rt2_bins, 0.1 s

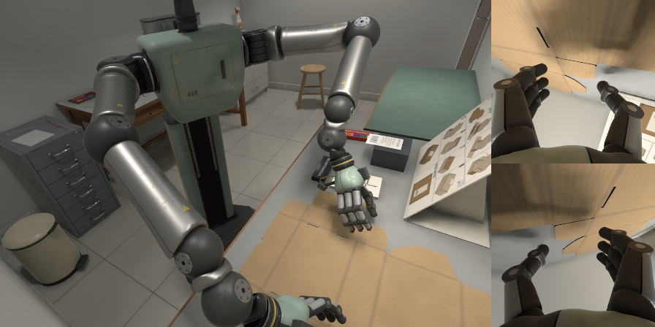R 817 -125 830, 36 57 -73, -62 74 27, 79, tips 0 -49 145, 23 47 146, 0 47 146, -23 47 146. L 656 182 828, 67 -4 -75, -24 93 -27, 79, tips 0 49 145, 23 -48 147, 0 -48 147, -23 -48 147. Base. Camera 938 -312 1388, -72 38 -58, 51 85 -9

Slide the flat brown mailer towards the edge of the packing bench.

0 127 128 122 128 128 128 94 128 128 128 128 128 128 128 128 128 128 128 128 127 128 122 128 128 128 95 128 128 128 128 128 128 128 128 128 128 128 128 128 128 128
